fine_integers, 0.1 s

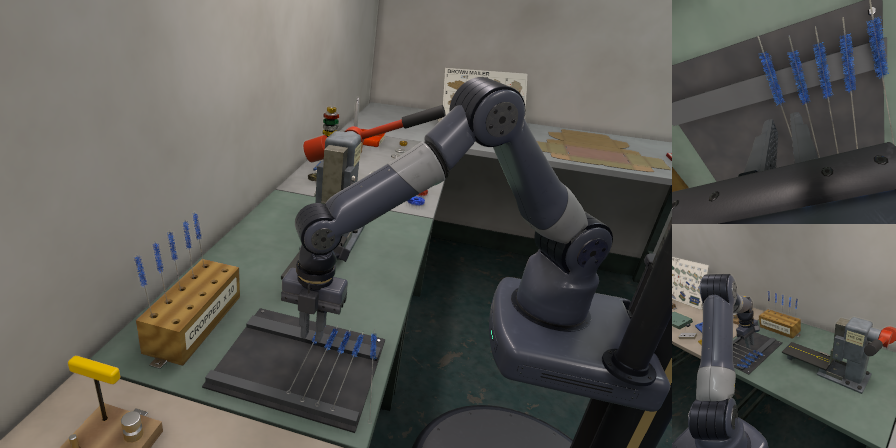R 523 263 51, 1 0 -100, -100 3 -1, 18. Base. Camera 330 963 660, 20 -87 -46, -96 -26 6
52306,26345,5130,-21887,22492,-89,1770,0,0,0

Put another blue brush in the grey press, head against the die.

52269,26242,3639,-21891,22491,-93,1769,1,11,4
